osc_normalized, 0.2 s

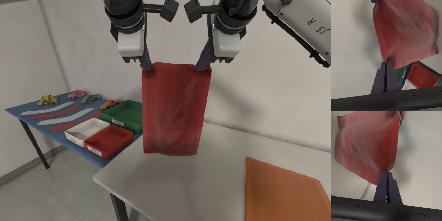R 617 -115 1258, 78 8 -62, 62 0 78, 3. L 615 59 1260, 79 -8 -61, -61 1 -79, 3. Base. Head 0 26. Camera 162 0 1315, 90 0 -44, 0 -100 0

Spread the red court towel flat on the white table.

[0.000, 0.000, 0.000, 0.000, 0.000, 0.000, 0.97, 0.000, 0.000, 0.000, 0.000, 0.000, 0.000, 0.96, 0.000, 0.000, 0.000, 0.000, 0.000]
